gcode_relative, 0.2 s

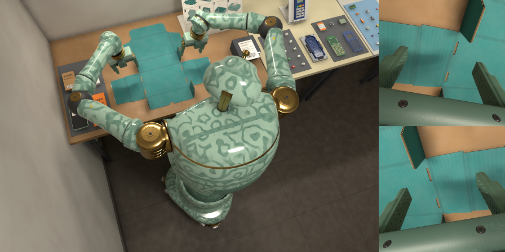R 556 -70 905, 1 17 -99, -1 -99 -17, 89. L 556 252 905, 1 -17 -99, 0 -99 17, 89. Base. Camera -213 252 2046, 32 -15 -93, -32 -95 4

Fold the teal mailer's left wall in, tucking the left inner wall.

T1 G91 G1 X-24.6 Y-34.5 Z-8.2 A-3.7 B0.2 C0.0 S89.4
T2 G91 G1 X-23.4 Y33.6 Z-9.1 A3.8 B0.0 C0.0 S89.1
